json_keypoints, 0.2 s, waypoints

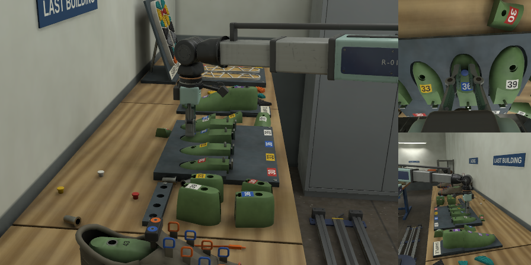R 688 -291 46, -1 -1 -100, -1 -100 1, 15. Camera 547 1041 517, 8 -94 -34, -100 -9 2
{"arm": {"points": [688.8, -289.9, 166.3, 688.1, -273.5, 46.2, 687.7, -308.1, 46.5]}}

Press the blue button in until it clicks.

{"arm": {"points": [688.0, -290.7, 172.3, 688.1, -266.9, 52.3, 687.6, -314.7, 52.4]}}
